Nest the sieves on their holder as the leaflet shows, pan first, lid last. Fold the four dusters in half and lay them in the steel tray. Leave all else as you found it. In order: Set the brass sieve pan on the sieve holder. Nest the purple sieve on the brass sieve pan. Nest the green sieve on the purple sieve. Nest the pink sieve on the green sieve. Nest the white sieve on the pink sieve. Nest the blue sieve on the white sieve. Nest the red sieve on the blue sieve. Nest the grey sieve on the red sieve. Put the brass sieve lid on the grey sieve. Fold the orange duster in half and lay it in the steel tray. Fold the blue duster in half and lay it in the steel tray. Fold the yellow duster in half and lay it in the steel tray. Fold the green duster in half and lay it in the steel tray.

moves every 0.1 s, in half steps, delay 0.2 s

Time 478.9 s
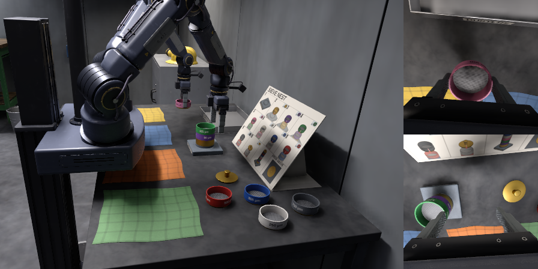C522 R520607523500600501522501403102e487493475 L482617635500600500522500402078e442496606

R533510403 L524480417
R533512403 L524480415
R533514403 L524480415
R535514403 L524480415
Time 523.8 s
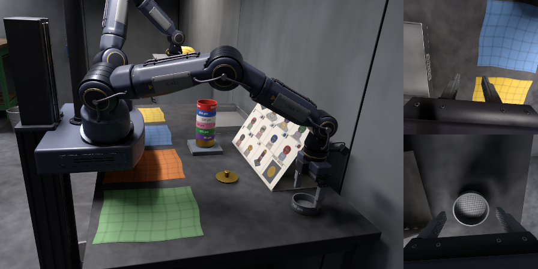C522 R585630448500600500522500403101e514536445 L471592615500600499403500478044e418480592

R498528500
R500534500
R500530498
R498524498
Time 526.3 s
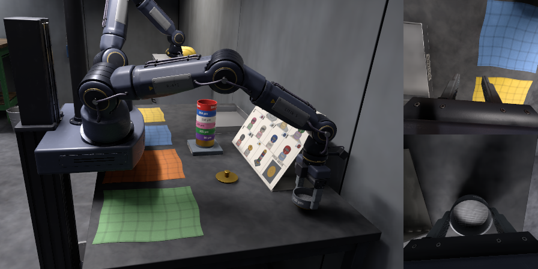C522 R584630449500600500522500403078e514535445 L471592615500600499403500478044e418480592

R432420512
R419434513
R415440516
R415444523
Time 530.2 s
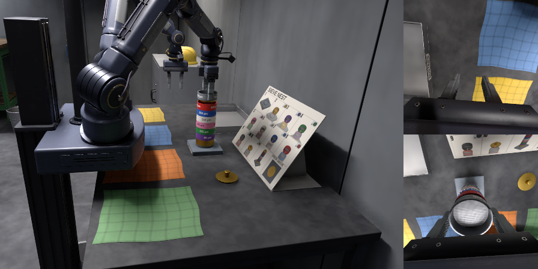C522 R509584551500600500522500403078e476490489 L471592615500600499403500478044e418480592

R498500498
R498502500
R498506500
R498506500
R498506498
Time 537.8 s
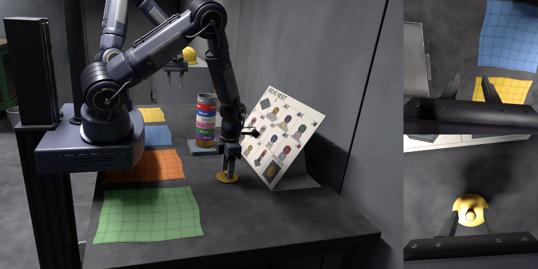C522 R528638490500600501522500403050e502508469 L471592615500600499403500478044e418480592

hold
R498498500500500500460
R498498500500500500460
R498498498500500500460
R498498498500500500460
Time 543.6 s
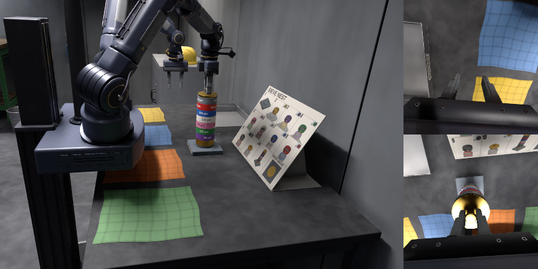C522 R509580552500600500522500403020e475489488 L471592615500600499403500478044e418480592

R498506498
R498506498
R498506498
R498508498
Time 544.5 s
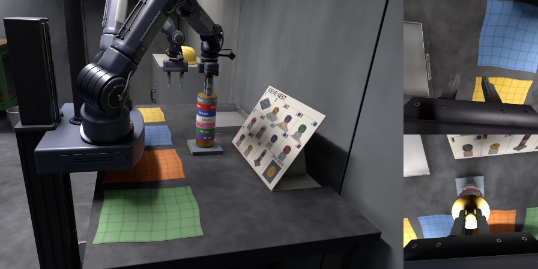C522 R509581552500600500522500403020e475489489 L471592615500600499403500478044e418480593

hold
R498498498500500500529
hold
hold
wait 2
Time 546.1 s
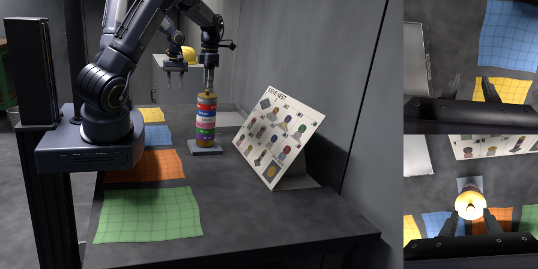C522 R509570552500600500522500403049e472486486 L471592615500600499403500478044e418480592

hold
hold
R498500498
B495500500
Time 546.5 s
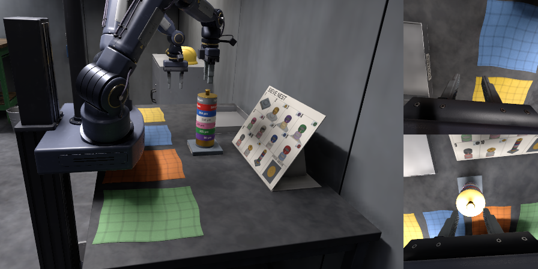C522 R509568552500600500522500403049e472486486 L471592615500600499403500478044e418480592

B483500500
B468499500
B454498500
B445498500
B440499500
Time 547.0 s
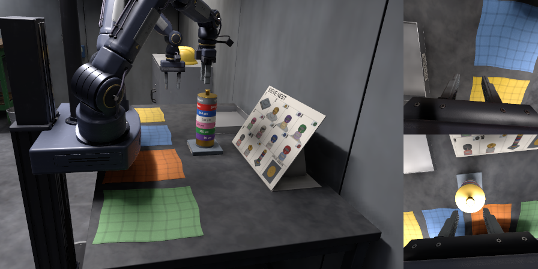C522 R500568550500600500522500403049e461486483 L463592613500600499403500478044e406479589

B440499500
B445498500
B454498500
B465499500
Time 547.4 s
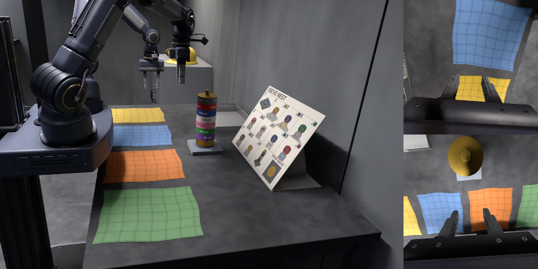C522 R476568544500600500522500403049e437486477 L438592607500600499403500478044e383480584

B481500500
hold
hold
hold
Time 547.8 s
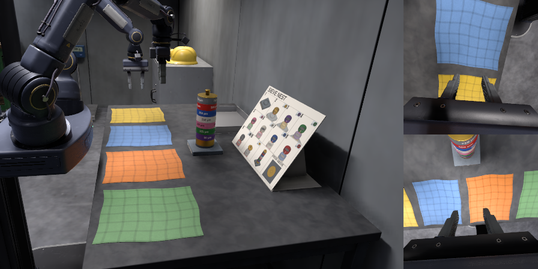C522 R463568541500600500522500403049e428486475 L426591604500600499402500478044e374480581

hold
hold
hold
hold
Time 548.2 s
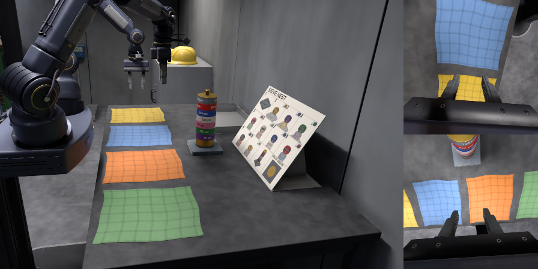C522 R465568541500600500522500403049e428486475 L427592604500600499403500478044e374480581

hold
R496502489500496500500 L500502490500500500505
R494506478500490500500 L502504480
R493510468500482500500 L505508468
R493514458500476500500 L509512459
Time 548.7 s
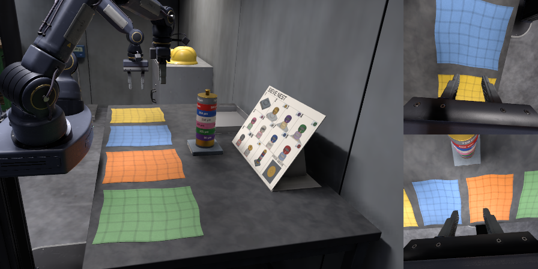C522 R464568540500600500524500403049e428486473 L427592603500600499403500478044e374480581

R491520447500472500500 L511516451
R489524438500468500500 L513520441
R488524434500464500500 L514522437
R488524434500464500500 L514520437
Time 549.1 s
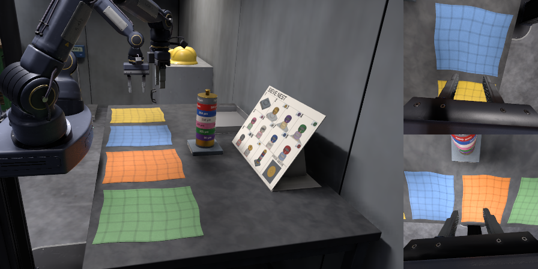C522 R463572531500600500541500409049e428483465 L429595594500600499403500478049e377480581

R487526436500464500500 L513520439
R487526436500464500500 L513520439
R488524434500464500500 L514522437
R488524434500464500500 L515522438
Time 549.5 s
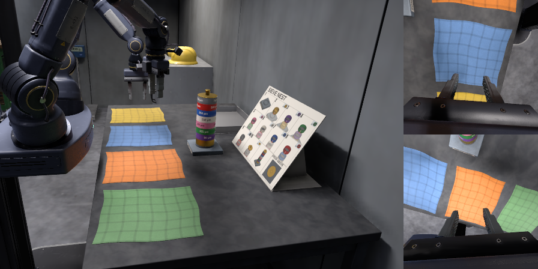C522 R460578518500600500564500423049e428481456 L433600582500600499403500478049e384481581

R487528436500464500500 L514522437
R488532440500464500500 L513522439
R490540445500464500500 L513522439
R490546451500464500500 L513522439
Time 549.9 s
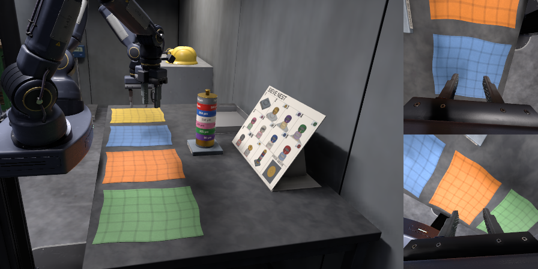C522 R458584504500600500582500442049e427480447 L436605569500600499403500478049e393483579

R492552459500466500500 L513520439
R493558466498466500500 L515520440
R494564472498464500500 L515522440
R494564478500464500500 L513522439
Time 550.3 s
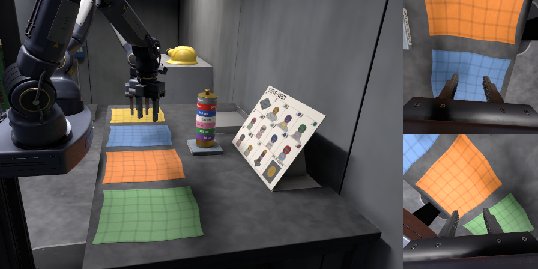C522 R457594495500600501594500465049e431482445 L439610557500600499403500478049e403485574

R496564481500464500500 L513522439
R496566481500464500500 L513524439
R496564483500464498500 L514530446502500498500
R495566485500464498500 L511536449
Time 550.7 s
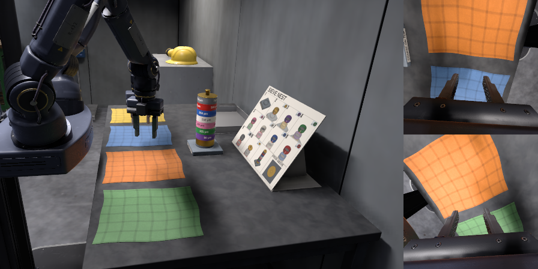C522 R456608490499600500600501491049e439487448 L443615544500600499403500478049e413488566

R496566489500466500500 L509546457
R497566493500470500500 L507554469
R497568495500480500500 L502560482
R498564498 L500560490
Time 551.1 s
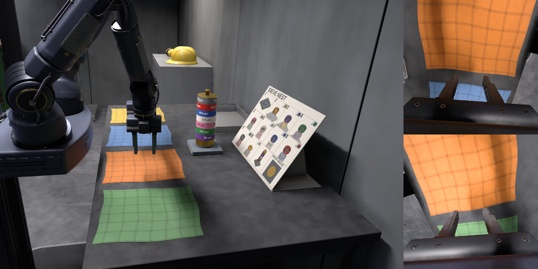C522 R456622488499600500599501516049e447495454 L445623534500600501403500478049e424494555

R498558498 L499554496
R498548500 L498546500
R498534500 L498532502
R498524500 L498524500
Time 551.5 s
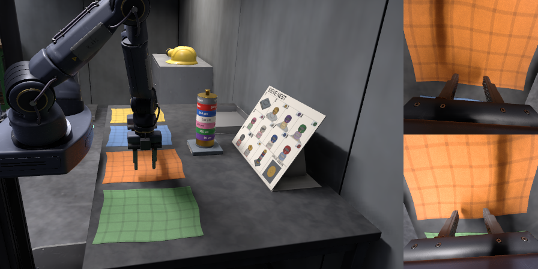C522 R456636487499600500597501522049e453503464 L446635532500600500403500478049e432502547

R498512500 L500512500
L498504500
hold
hold
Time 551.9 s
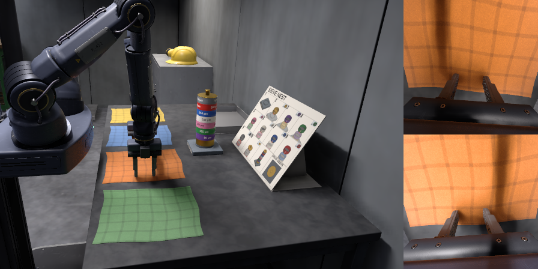C522 R456640487500600500598500522049e453506467 L446640533500600500403500478049e435505545

hold
hold
R498500502 L500500502
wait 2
L498498500
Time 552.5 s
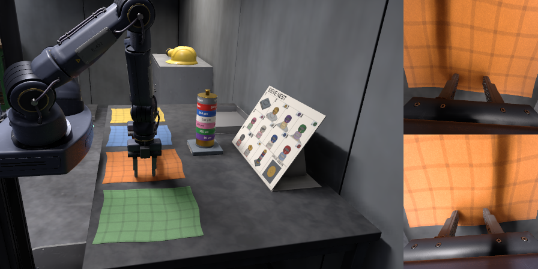C522 R456640487500600500598500522049e453506468 L446640533500600500403500478049e435505545

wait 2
R498500502 L498502500
R498502502
R498504500 L498504500
R498504500 L498504500
R500504500 L498504500
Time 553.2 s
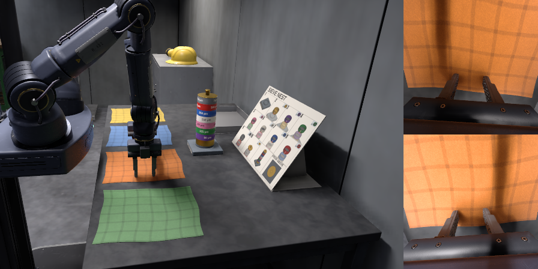C522 R455641487500600500598500522049e454506468 L446640533500600500403500478049e435505545

R500504500 L498504500
R498506500 L498504500
L498506500
R500504500
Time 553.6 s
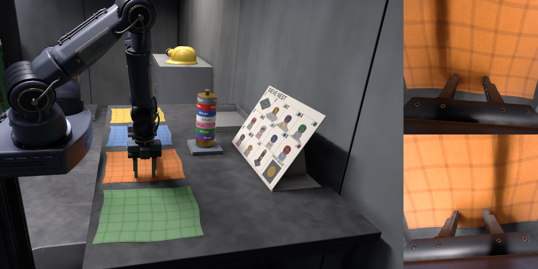C522 R455641487500600500598500522049e454506469 L446641533500600500403500478049e435506544

hold
hold
hold
hold
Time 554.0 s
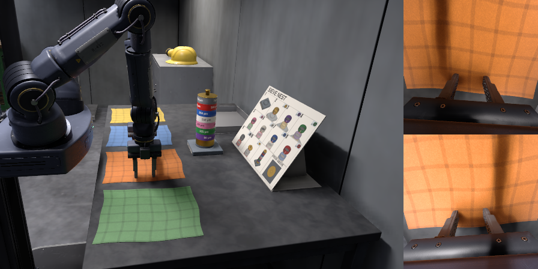C522 R455641487500600500598500522049e454506469 L446641533500600501403500478049e435506544

R500504500500500500493 L498504500500500500493
R500502500
L498502500
R498502500502500500490 L498502500498500500504
hold
R497504497500500500509 L498504502
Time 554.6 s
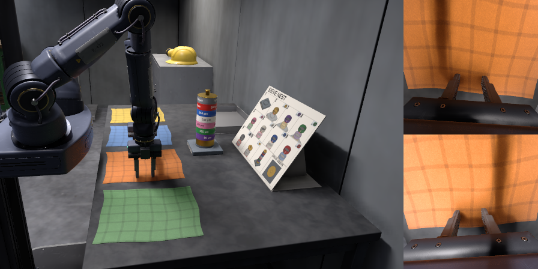C522 R456641488500600500598500522035e454506469 L446641533500600500403500478043e435506545

hold
hold
hold
hold
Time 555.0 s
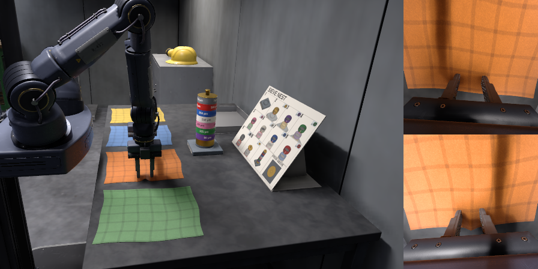C522 R456641487500600500598500522042e453506469 L446641533500600500403500478043e435506545

R498502500500500500492 L498504500500500500492
hold
R498504500
hold
R498504500500500500493 L498502502500500500493
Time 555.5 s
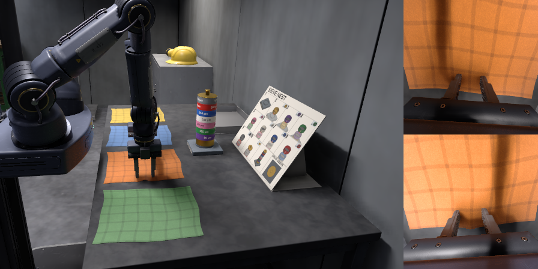C522 R456641487500600500598500522036e453506469 L446641533500600500403500478036e435506545

hold
R498502500500500500491 L498504500500500500493
hold
R498504498
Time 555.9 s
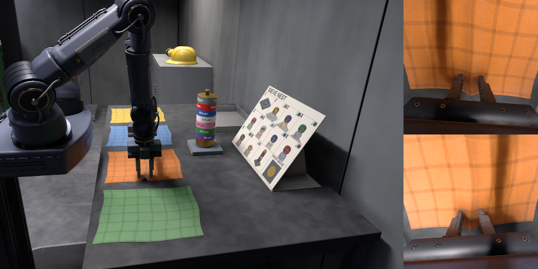C522 R456641487500600500598500522022e453506470 L446641533500600500403500478024e435506545

hold
R498498500 L498500500
hold
R498500500500500500503 L498500500
hold
